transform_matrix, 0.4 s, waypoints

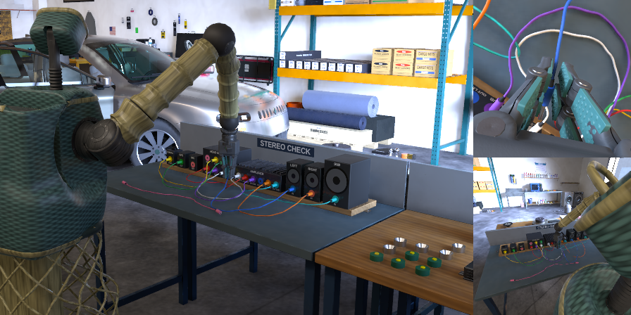R 717 -279 100, -1 0 -100, -26 97 0, 11. Camera -1292 -1556 711, 83 51 -22, 53 -85 1
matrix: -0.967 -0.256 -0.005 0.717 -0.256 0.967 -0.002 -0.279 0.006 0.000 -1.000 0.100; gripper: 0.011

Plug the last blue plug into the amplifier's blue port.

matrix: -0.999 0.035 -0.005 0.742 0.035 0.999 -0.002 -0.347 0.005 -0.003 -1.000 0.092; gripper: 0.000
